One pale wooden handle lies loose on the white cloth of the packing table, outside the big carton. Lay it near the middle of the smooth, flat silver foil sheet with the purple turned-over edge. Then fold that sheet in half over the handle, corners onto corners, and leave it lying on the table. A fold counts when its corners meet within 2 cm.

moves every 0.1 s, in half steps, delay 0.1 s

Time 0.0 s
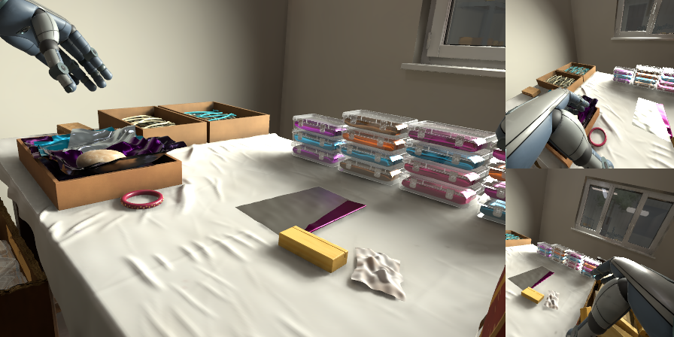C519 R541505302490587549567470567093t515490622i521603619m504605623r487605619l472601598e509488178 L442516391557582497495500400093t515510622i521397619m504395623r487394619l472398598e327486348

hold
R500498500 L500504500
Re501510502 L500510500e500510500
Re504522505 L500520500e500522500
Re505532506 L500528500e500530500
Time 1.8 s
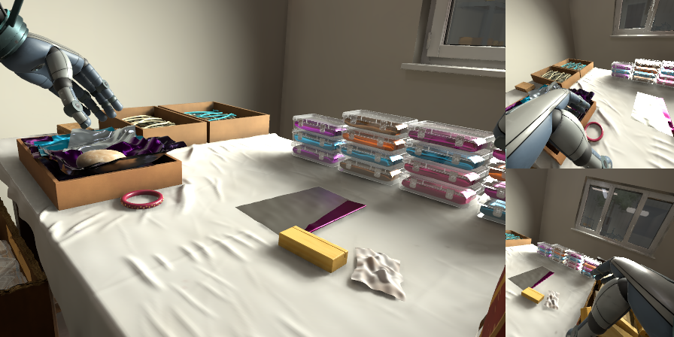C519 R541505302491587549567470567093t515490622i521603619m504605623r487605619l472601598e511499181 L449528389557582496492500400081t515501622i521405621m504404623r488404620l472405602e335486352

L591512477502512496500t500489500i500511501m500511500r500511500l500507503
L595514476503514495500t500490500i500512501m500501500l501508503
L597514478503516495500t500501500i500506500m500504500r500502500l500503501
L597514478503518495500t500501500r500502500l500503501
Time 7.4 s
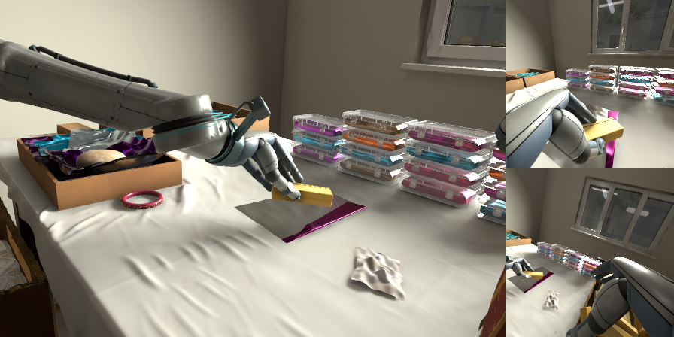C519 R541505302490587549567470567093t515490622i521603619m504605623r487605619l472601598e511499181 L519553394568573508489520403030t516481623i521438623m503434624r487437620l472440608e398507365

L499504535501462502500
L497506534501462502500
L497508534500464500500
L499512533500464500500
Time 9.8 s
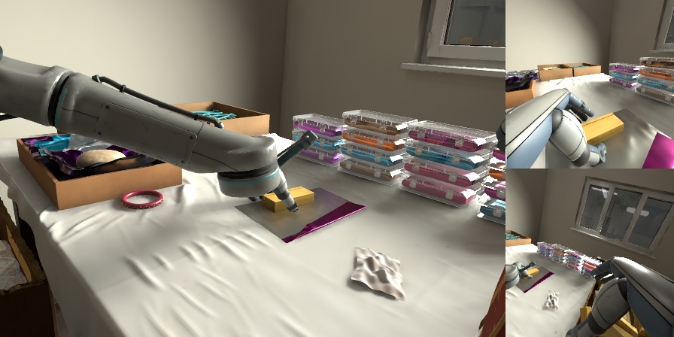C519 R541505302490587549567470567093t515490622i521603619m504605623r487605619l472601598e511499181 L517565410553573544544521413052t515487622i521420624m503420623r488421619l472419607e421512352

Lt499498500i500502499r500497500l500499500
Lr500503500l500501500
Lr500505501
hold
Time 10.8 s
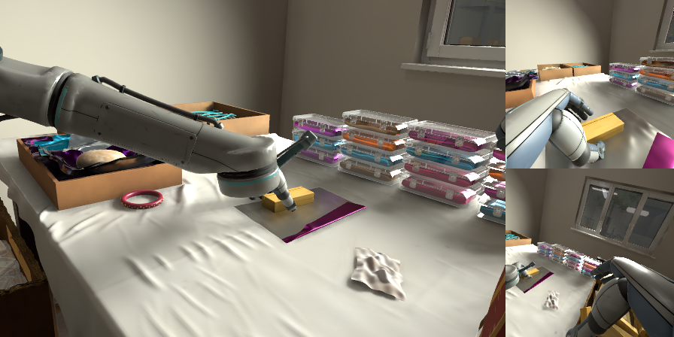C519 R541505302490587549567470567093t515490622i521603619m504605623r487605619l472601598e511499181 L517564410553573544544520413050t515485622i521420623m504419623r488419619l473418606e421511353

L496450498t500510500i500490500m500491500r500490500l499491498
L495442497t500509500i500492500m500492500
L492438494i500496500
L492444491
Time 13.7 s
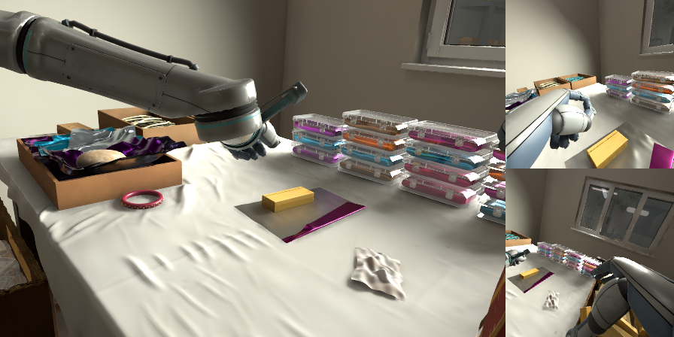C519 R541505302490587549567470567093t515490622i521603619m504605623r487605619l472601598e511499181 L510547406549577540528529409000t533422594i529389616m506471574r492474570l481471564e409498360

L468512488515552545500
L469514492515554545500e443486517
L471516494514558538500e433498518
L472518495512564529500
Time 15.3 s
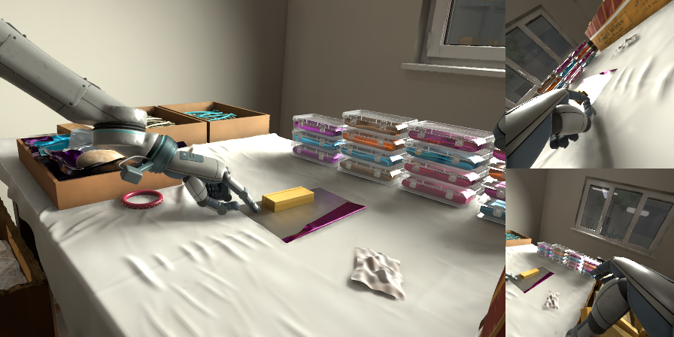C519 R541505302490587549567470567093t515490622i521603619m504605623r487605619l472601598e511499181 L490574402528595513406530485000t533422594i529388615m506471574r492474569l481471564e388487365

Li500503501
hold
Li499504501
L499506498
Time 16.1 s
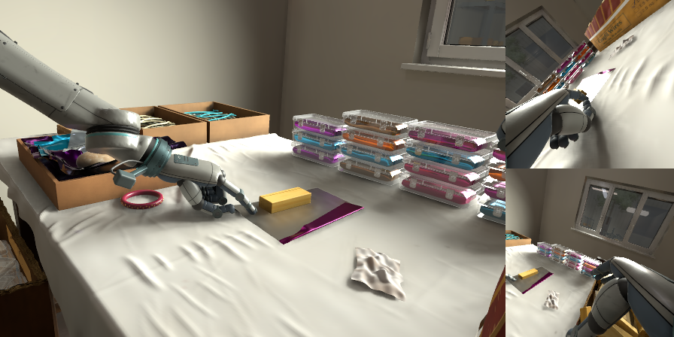C519 R541505302490587549567470567093t515490622i521603619m504605623r487605619l472601598e511499181 L487574400528595514406530484000t533422594i528387614m506471574r492474569l481471564e384489366

L450504466i501507503
L452504465i501508503
L450506464i501508503
L452506465
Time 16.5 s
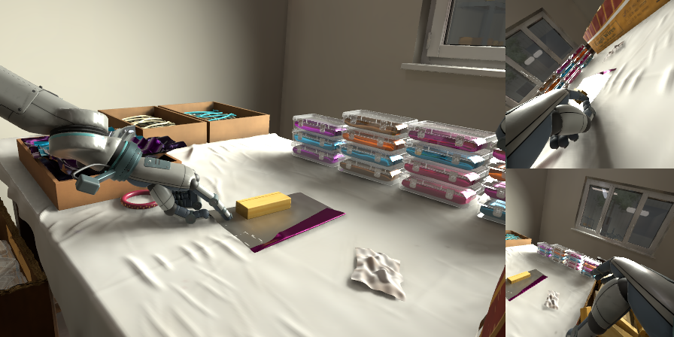C519 R541505302490587549567470567093t515490622i521603619m504605623r487605619l472601598e511499181 L477574393528595514406530484000t532422594i529388615m506471574r492474569l481471564e369492367

L450506466i501508503
L451506468e444510487
L458506470e456508488
L468504475e464502489
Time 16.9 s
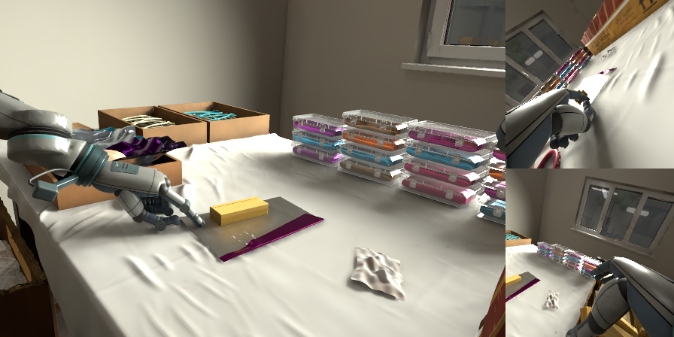C519 R541505302490587549567470567093t515490622i521603619m504605623r487605619l472601598e511499181 L466574386529595514406531484000t532422594i529389615m506471574r492474569l481471564e356495365

L480486486i500508504e482482492
L492462494e492456491
L502430496i499502501e508426488
L503412497i499497499e514404480
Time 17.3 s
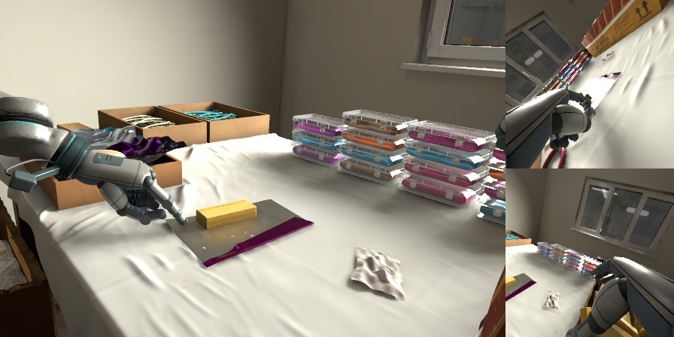C519 R541505302490587549567470567093t515490622i521603619m504605623r487605619l472601598e511499181 L463569383528595513406530484000t532422594i529396619m506471574r492474569l481471564e351492362

L500434500e513424481
Li500495498e508466491
hold
L501502502i501497498
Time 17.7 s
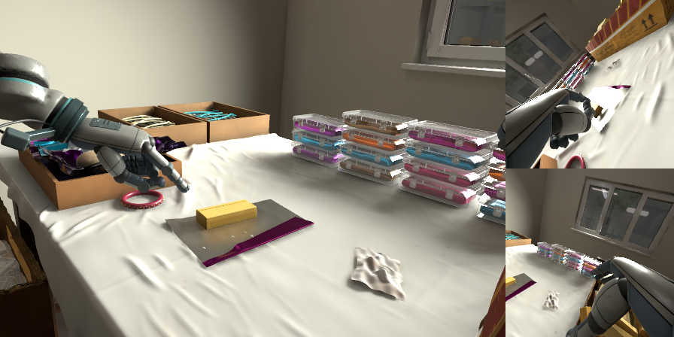C519 R541505302490587549567470567093t515490622i521603619m504605623r487605619l472601598e511499181 L463558383527595513406529484000t532422594i529391617m506471574r492474569l481471564e352478359

Li500498499
Lt500505505i498500500
Lt498525520i494502501m500498503r500500501
Lt492549528i490505502m501497507r499498504l501499502
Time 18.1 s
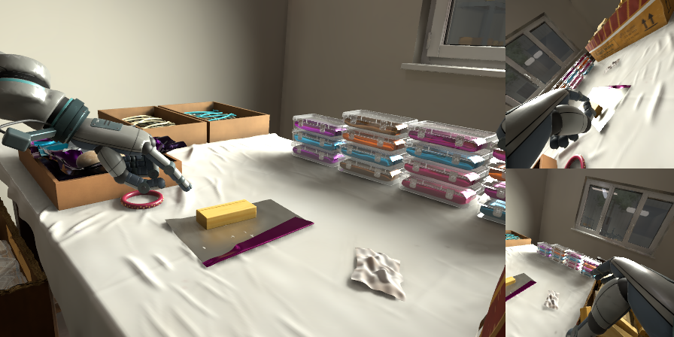C519 R541505302490587549567470567093t515490622i521603619m504605623r487605619l472601598e511499181 L463558383527595513406529484000t532425597i528389616m506471574r492474569l481471564e353478359

Lt488572522i490506502m501494510r500498504l501498504
Lt487558511i493505502m500495509r499496507
Lt489542499m500496506
Ll501499502
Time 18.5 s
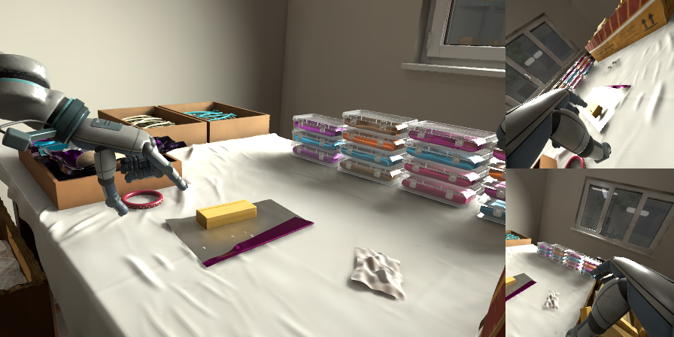C519 R541505302490587549567470567093t515490622i521603619m504605623r487605619l472601598e511499181 L463558383527595513406529484050t520496625i516396618m506465585r492471575l482470568e353478359

Lt497510498r500499502
Lt499498499i499503501r500499501l500498503
L520496502503504500500t500488500i499511503
L547492502507510502500
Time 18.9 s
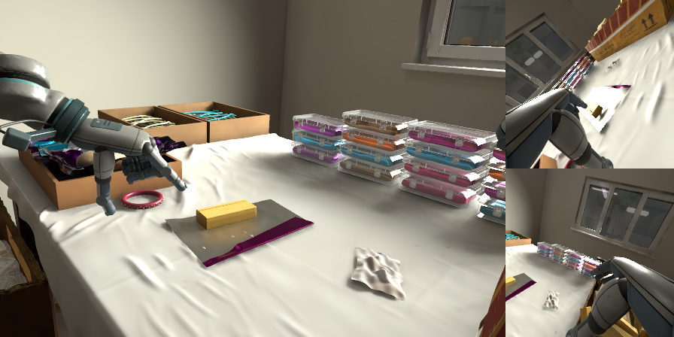C519 R541505302490587549567470567093t515490622i521603619m504605623r487605619l472601598e511499181 L463558383527595514406529485060t515507622i515398619m506464586r491469578l482468570e353478359

L569490504513516502500t500490498i500510502
L586488508518522500500t500490490i500510493
L592488508523528502500t500490486i501512485
L596490510527532501500t501492490i501508488l501500500
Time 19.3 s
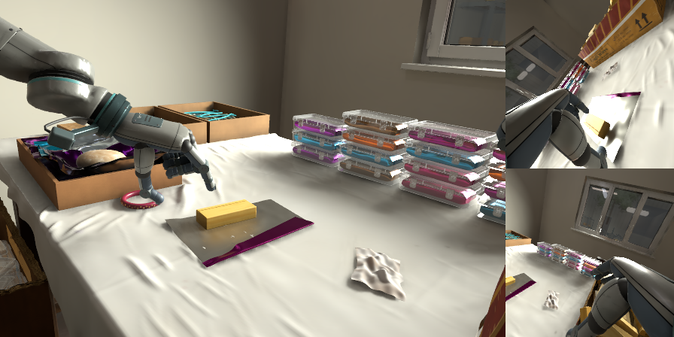C519 R541505302491587549567470567093t515490622i521603619m504605623r487605619l472601598e511499181 L479555385529594520404529502037t515491616i515414619m506464586r491468579l481468571e369473361

L597494512530536501500t500497500i501504498m500500499r500501498l501500499e615486480
L595498513535542501500t500499498i500501498m500499500r500500499l501500500e617494473
L593502513538546501500t500497498i500503499m500500499r500500498l501500500
L588510514541548502500t500493496i501507497m500502496r500501496l501500497
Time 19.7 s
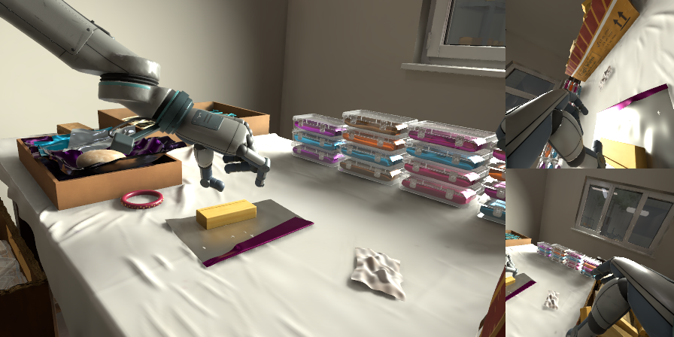C519 R541505302491587549567470567093t515490622i521603619m504605623r487605619l472601598e511499181 L501554388535588533410522536029t516486610i516420610m506464586r491469578l482468570e395468356

L580522513541550502500t499501500i499499500m500500501r500501500l500500501
L570534514541550502500t500499500i500501499m499500500r500500499l501500500
L556544513533538501500t500503499i500496498m500499503r500499502l500499502
L539552509521524500500
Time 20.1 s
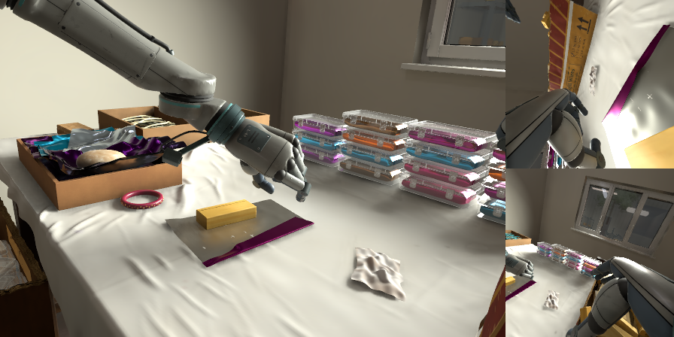C519 R541505302491587549567470567093t515490622i521603619m504605623r487605619l472601598e511499181 L518559391547577543430504571025t515483609i516422609m506464585r491469577l482468569e414479353

L521548506510512499500
L508540503
L503530503
L501522502
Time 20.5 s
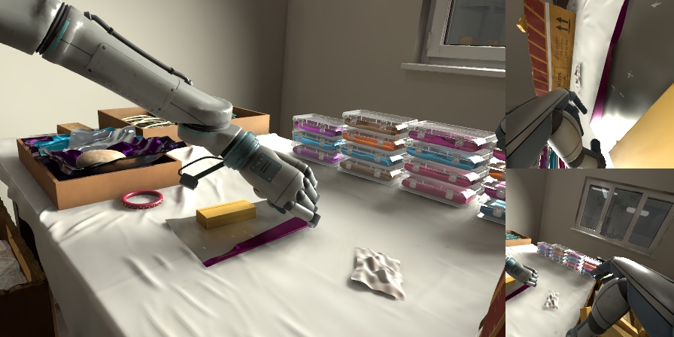C519 R541505302490587549567470567093t515490622i521603619m504605623r487605619l472601598e511499181 L522569392550575543436498577028t516485607i516420607m506464587r491468578l482467570e421492352

L500512500
Lt501500500
hold
Lt502500500
Lt502498499i500502498
L503506500t502497500i501504500m500500499r500501499
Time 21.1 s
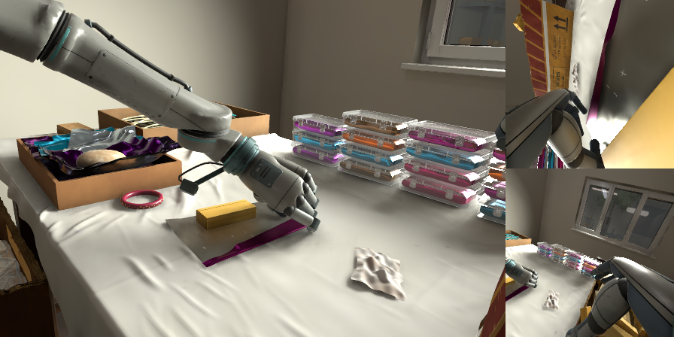C519 R541505302490587549567470567093t515490622i521603619m504605623r487605619l472601598e511499181 L523571392551574544436499577028t514484607i516420607m506464587r491468578l482467570e421494352

L506504498t502493499i501508498m500501496r500501496l501501497
L506504498t502491498i501509497m500502496l502501496
L504504499t502490498i501509497m500502496r500501496
L503502497501500502500t502492498i501507498m500502496r500501496l502500496
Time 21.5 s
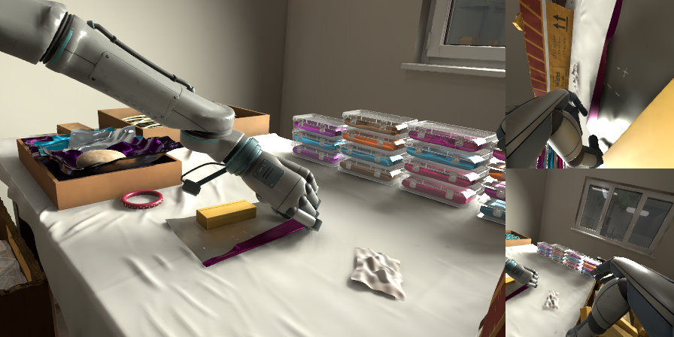C519 R541505302490587549567470567093t515490622i521603619m504605623r487605619l472601598e511499181 L524571392551574544436498577015t515477605i517428604m507465583r491469575l483468567e422494352

L502502496503500503500t502494498i501506499m500502496r500501496l501501496
L502500496505500503500t501495497m500501496r500501496l501501496
L505500496507500505500t501496497i501505499m500501496r500501496l501501496
L505500496508500506500t501496498i501505499m500501496r500501496l501500496
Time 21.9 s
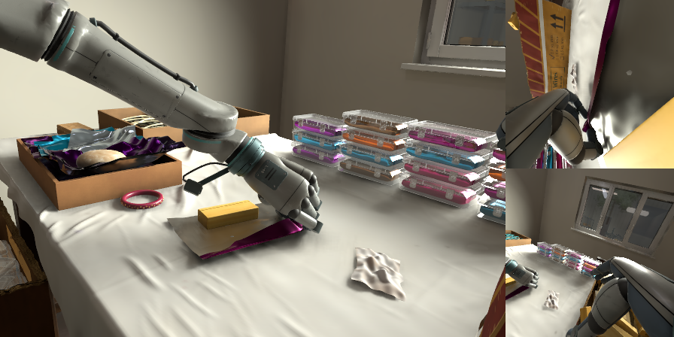C519 R541505302490587549567470567093t515490622i521603619m504605623r487605619l472601598e511499181 L524571391549574546436495577003t517469602i518435602m507468578r492470571l483469562e422493351

L505500496508500506500t501496499i501505499m500501496r500501496
L505500493507500505500t501495500i501505500m500500496r500501496l500500498
L505500493507500505500t500497501i500503501r500500496l500500498
L505500493507500508500t500499501i500501501m500500498r500500496
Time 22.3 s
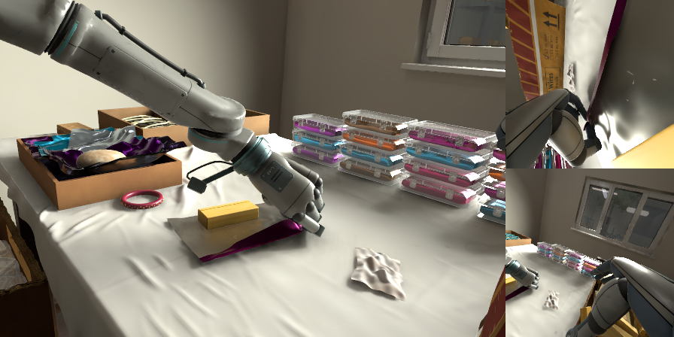C519 R541505302490587549567470567093t515490622i521603619m504605623r487605619l472601598e511499181 L525571390546574550436488576000t518464602i519440602m507468573r492472567l484470558e425491348

L505500493507500508500t500499501i500501501m500499499r500499498l500499501
L506500495t500497500i500502501r500499498
L506500495t500496499i500502500
L505500496i500502500
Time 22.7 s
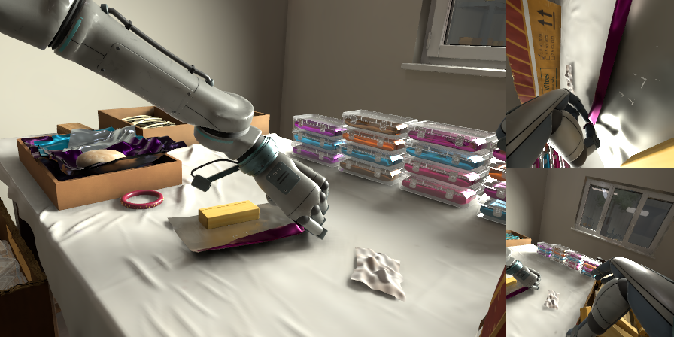C519 R541505302490587549567470567093t515490622i521603619m504605623r487605619l472601598e511499181 L526570389543573552437483576000t518462603i519443603m507467572r492471565l483469557e427490346

L503500495t500497500i500502500m500500501r500500499l501500502
L503500497m500500502
L502498499t500498500i500502499
Lt500498500r499500500l500500502
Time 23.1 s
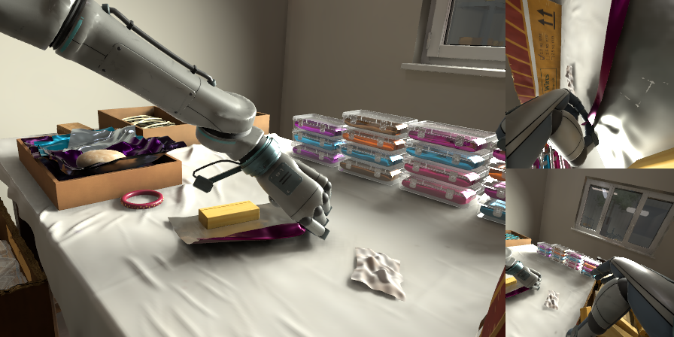C519 R541505302490587549567470567093t515490622i521603619m504605623r487605619l472601598e511499181 L527570388543573552437483576000t518459603i519444603m507467573r492471566l483469558e428490345

hold
Lt500498499i500502499
Ll501500502
hold
L500490500
L502478499
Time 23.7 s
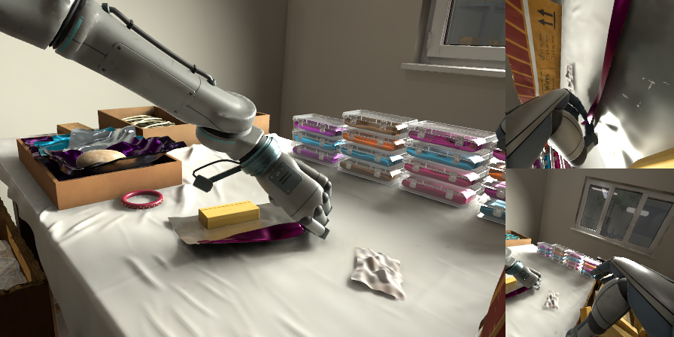C519 R541505302490587549567470567093t515490622i521603619m504605623r487605619l472601598e511499181 L527570388543573552437483576000t518459603i519444603m507467573r492471567l483469559e428490345

L500470503
L495466507499500498500
L493466514
L492468518499500498500e494484500
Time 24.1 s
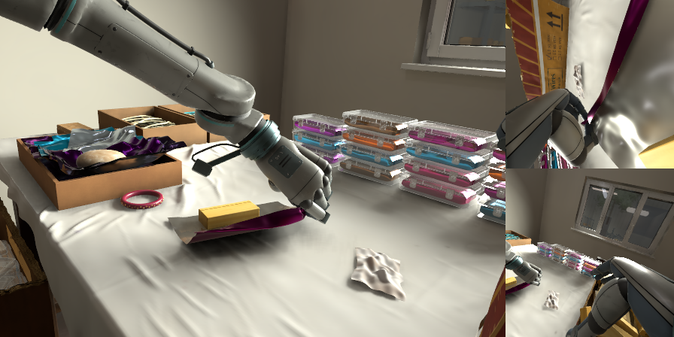C519 R541505302490587549567470567093t515490622i521603619m504605623r487605619l472601598e511499181 L526563389543573552437484576000t518459603i519444603m507467573r492471567l483469559e427486345

L488470523499500498500
L487472527499500498500
L483478533499500498500
L480484535
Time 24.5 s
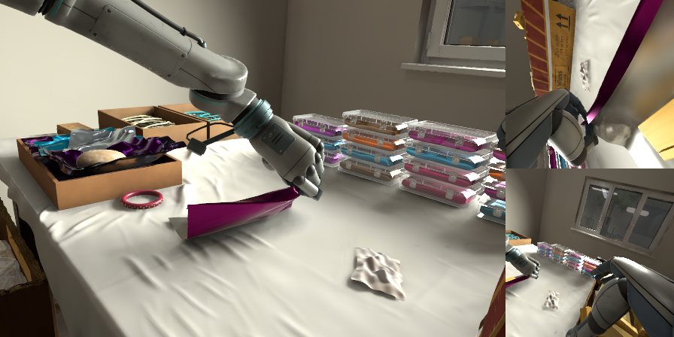C519 R541505302490587549567470567093t515490622i521603619m504605623r487605619l472601598e511499181 L524557395544573552436485576000t518459603i519444603m507467573r492471567l483469559e425483346

L482490534
L483494533m500500501
L485498531t500499500i500501499m500499503r500500501l500500502
L484502530t500502501i500498501r500499506l500500506
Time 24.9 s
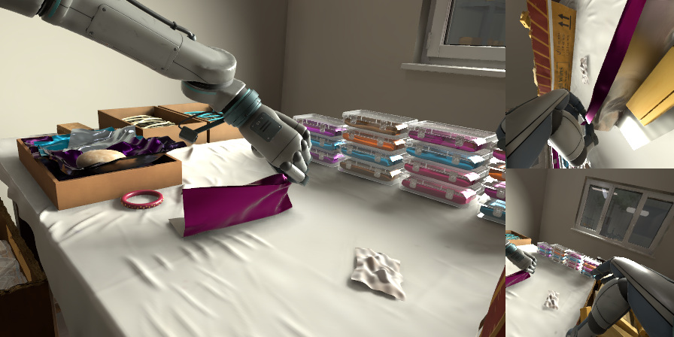C519 R541505302490587549567470567093t515490622i521603619m504605623r487605619l472601598e511499181 L519555402544573551436485576000t518459603i519444603m507467574r492471567l483469559e422484349

L484506527t500508502i499493502m500497510r500499506l500499510
L484506524499500498500t500505501i499496501m500498507l500499508
L487508522t500511501i499491502m499498505r500499503l500499505
L487510519i499493501m499499503r500499503
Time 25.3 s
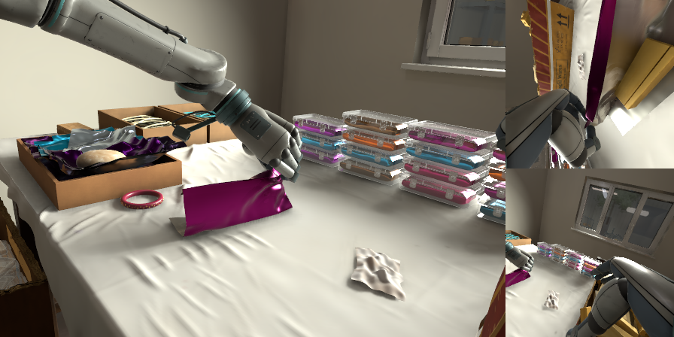C519 R541505302490587549567470567093t515490622i521603619m504605623r487605619l472601598e511499181 L516556408545573551436486576000t518464604i519439604m507465582r492470575l482469567e420488351

L492508512m500499503l500499502
Lt500502500r500500502l500499502
L500500500m500499502
hold
hold
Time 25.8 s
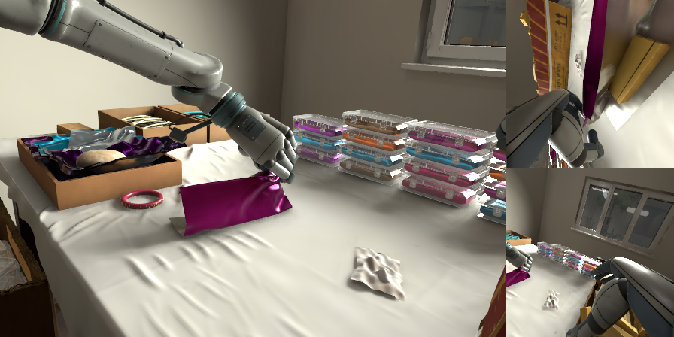C519 R541505302490587549567470567093t515490622i521603619m504605623r487605619l472601598e511499181 L514557410545573551436486576009t518472604i518433605m506464586r492469578l482468570e420490352

Lm500500501
hold
L500484497
L498460494
L492438491
L491426489
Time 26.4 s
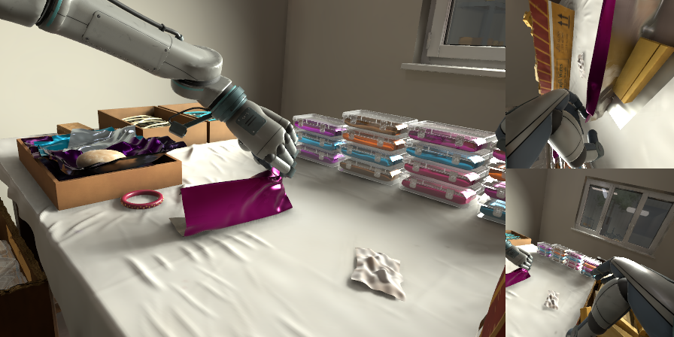C519 R541505302490587549567470567093t515490622i521603619m504605623r487605619l472601598e511499181 L514551409545573551436486576009t518472604i518432605m506463587r492469578l482468570e418483352

L493440492
L497476497
L500498500
hold
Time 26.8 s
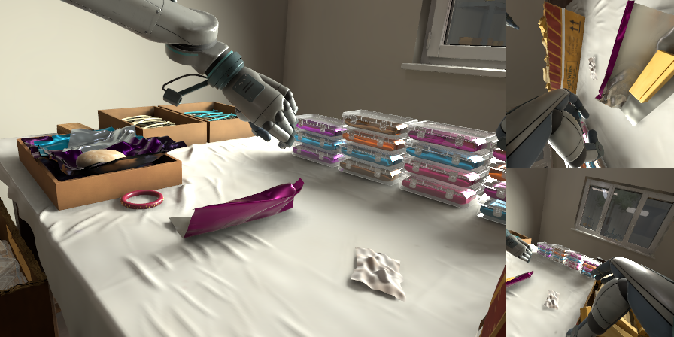C519 R541505302490587549567470567093t515490622i521603619m504605623r487605619l472601598e511499181 L513541408545573551436486576009t518472604i518432605m506463587r492469578l482468570e416478351

hold
hold
Lt500502502i499496502m500499501
Lt501513512i499482505m499489512r499496507l500499502
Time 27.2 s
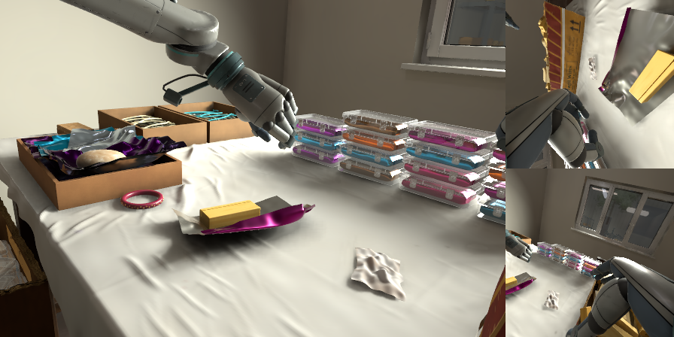C519 R541505302490587549567470567093t515490622i521603619m504605623r487605619l472601598e511499181 L513541408545573551436486576009t518472604i518432605m506463587r492469578l482468570e416478351

Lt501533517i498458503m497457528r496475529l497490519
Lt499551506i502452496m497429521r494434535l490458532
Lt496549490i505460490m497424504r494416517l486425516
Lt495533484i505476489m501450493r499432496l488425491
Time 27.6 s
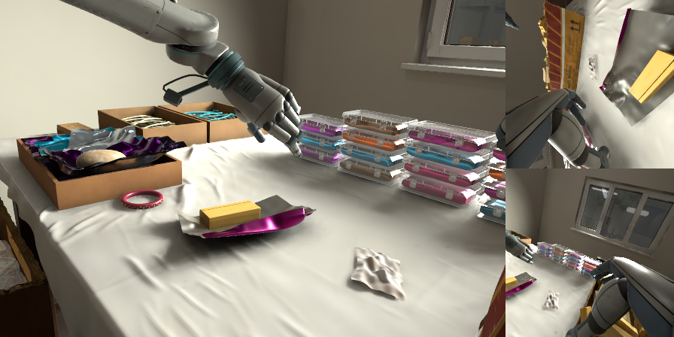C519 R541505302490587549567470567093t515490622i521603619m504605623r487605619l472601598e511499181 L513542408545573551436486576081t519504621i516394610m503423614r488443608l478455591e416478351

Lt498516488m501476492r502464488l494452478
Lm502488494r503484491l501482485
Lr501490493l503493492
Ll502496495
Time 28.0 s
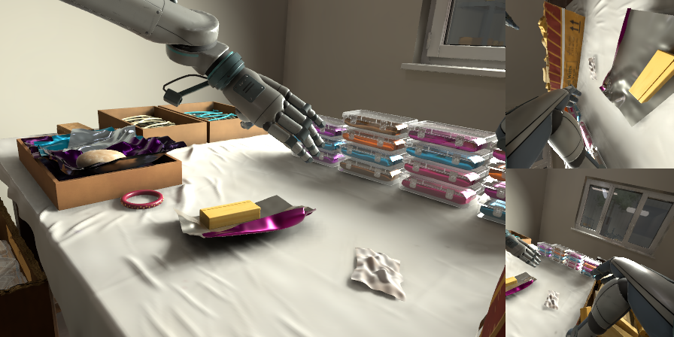C519 R541505302490587549567470567093t515490622i521603619m504605623r487605619l472601598e511499181 L513542408545573551436486576093t515537606i521370599m504371606r487373604l466381583e416478351

Lm500499499l500497495
Le489506509
Le480512520
Le479514521
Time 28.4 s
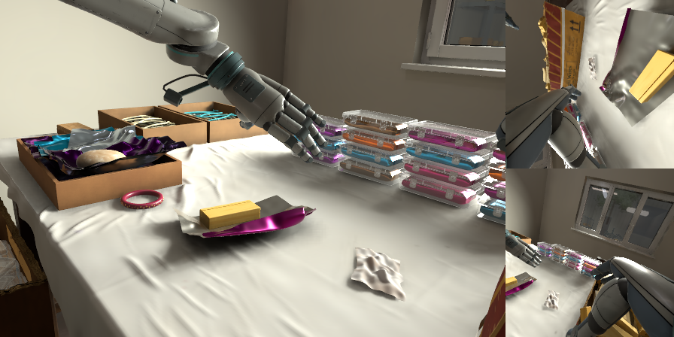C519 R541505302490587549567470567093t515490622i521603619m504605623r487605619l472601598e511499181 L513542408545573551436486576093t515537605i521370599m504368603r487367599l468376577e416478351

Le479516521
Le480518520
Le480520517
Le482522516
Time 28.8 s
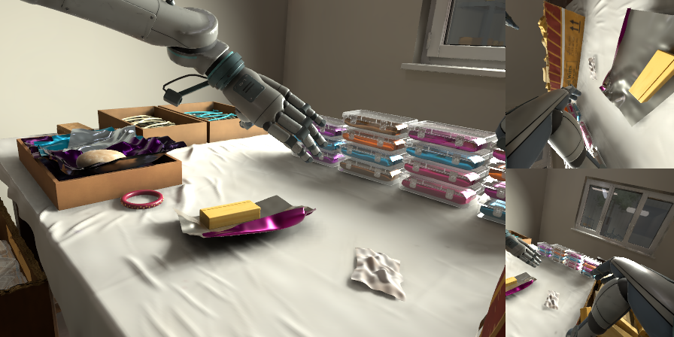C519 R541505302490587549567470567093t515490622i521603619m504605623r487605619l472601598e511499181 L513542408545573551436486576093t515537605i521370599m504368603r487367599l468376576e411482356

Le483526517
Le485526516
Le488526513
L502500487498498501500e487514509
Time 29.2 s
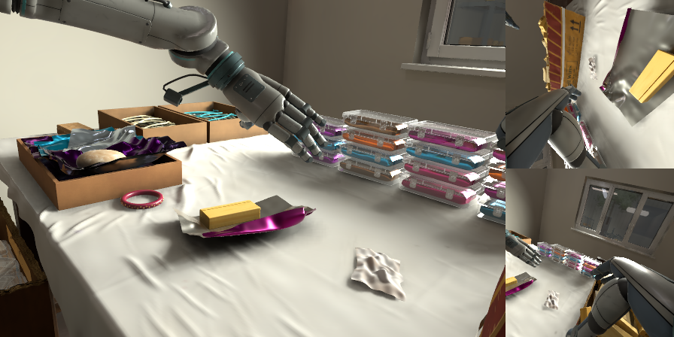C519 R541505302490587549567470567093t515490622i521603619m504605623r487605619l472601598e511499181 L513542408545573551436486576093t515537605i521370599m504368603r487367599l468376576e407487359

L511500464497494500500
L519500442494490500500
L523502422490486501500
L525506410487480500500
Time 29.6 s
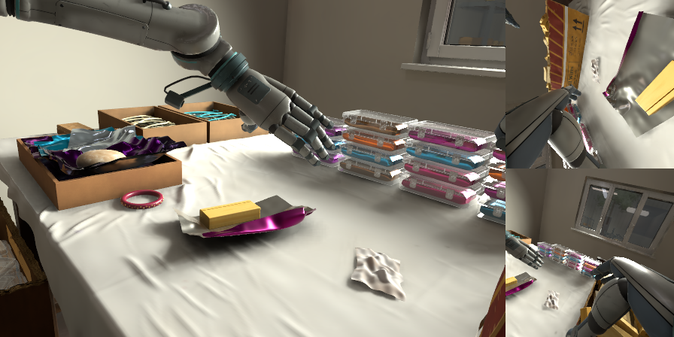C519 R541505302490587549567470567093t515490622i521603619m504605623r487605619l472601598e511499181 L515542401543575551433488573093t515537605i521370599m504368603r487367599l468376576e405486360

L520510406483474499500
L514514406480470498500
L510518407479466500500
L507524410476462500500
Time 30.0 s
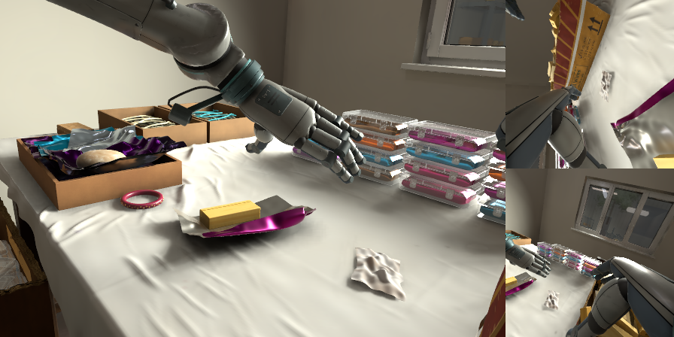C519 R541505302490587549567470567093t515490622i521603619m504605623r487605619l472601598e511499181 L520544380534581549420497560093t515537605i521370599m504368603r487367599l468376576e408473354

L503534411472456498500
L496546422472456498500
L488558434476458500500
L485562452482468500500
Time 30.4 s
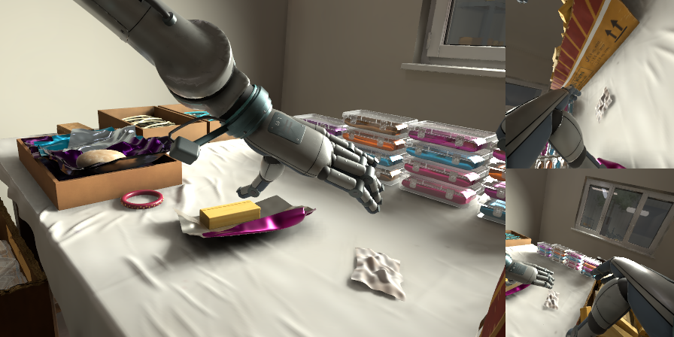C519 R541505302490587549567470567093t515490622i521603619m504605623r487605619l472601598e511499181 L520552361521589540406508532093t515537605i521370599m504368603r487367599l468376576e418461338

L488560474492486499500
L491554487
L495540497
L490526506
